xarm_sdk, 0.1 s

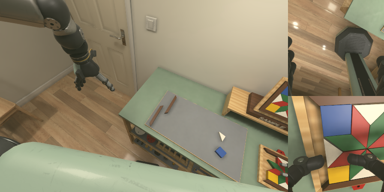R 245 -739 36, 7 15 -99, 34 92 16, 32, tips 0 -26 129, 23 96 134, 0 24 131, -23 97 133. L 427 286 321, 0 0 -100, 0 -100 0, 126, tips 0 76 145, 23 -74 147, 0 -74 147, -23 -74 147. Base. Camera 125 10 732, 57 10 -82, 17 -99 0
right.set_servo_cartesian([244.9, -738.6, 35.5, 170.6, 0.6, 159.5])
right.set_gripper_position(215)
right.move_thumb(0.0, -25.9, 128.8)
right.move_index(23.0, 96.4, 134.3)
right.move_middle(0.0, 23.7, 130.6)
right.move_ring(-23.0, 97.0, 133.4)
left.set_servo_cartesian([426.6, 286.2, 321.2, -179.9, 0.1, 0.0])
left.set_gripper_position(850)
left.move_thumb(0.0, 75.7, 144.9)
left.move_index(23.0, -74.1, 146.5)
left.move_middle(0.0, -74.1, 146.5)
left.move_ring(-23.0, -74.1, 146.5)
base.move(0.0, 0.0, 0.0)

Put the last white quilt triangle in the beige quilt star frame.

right.set_servo_cartesian([252.0, -723.1, 49.0, 171.2, 0.4, 161.1])
right.set_gripper_position(222)
right.move_thumb(0.0, -26.0, 129.0)
right.move_index(23.0, 101.5, 129.7)
right.move_middle(0.0, 24.1, 130.5)
right.move_ring(-23.0, 101.7, 129.8)
left.set_servo_cartesian([426.4, 286.4, 321.2, -180.0, 0.1, 0.0])
